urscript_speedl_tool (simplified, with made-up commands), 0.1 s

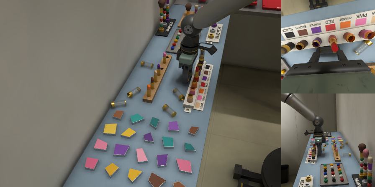R 165 672 901, 0 100 0, -39 0 -92, 52. Base. Camera 689, -2 64 77, 100 3 0

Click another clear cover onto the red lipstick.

speedl(in_tool([-0.072, -0.008, -0.032, 0.00, 0.00, 0.00]), a=5)
rq_move(158)
set_base([0.000, 0.000, 0.00])
